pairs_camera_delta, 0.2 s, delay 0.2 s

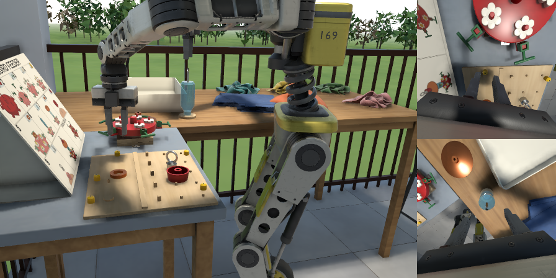R -79 -323 1296, -4 95 32, 10 -32 94, 76. L -250 -24 926, -3 95 32, 100 2 2, 27. Base. Camera 1163, 3 -95 -32

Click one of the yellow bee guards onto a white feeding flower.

R: position x=+0 y=+0 z=+0 rotation rx=+0.0 ry=+0.0 rz=-0.1 | L: position x=-2 y=+34 z=-1 rotation rx=-0.2 ry=+0.0 rz=+0.0 | base forward=+0 left=+0 turn_left=+0.0
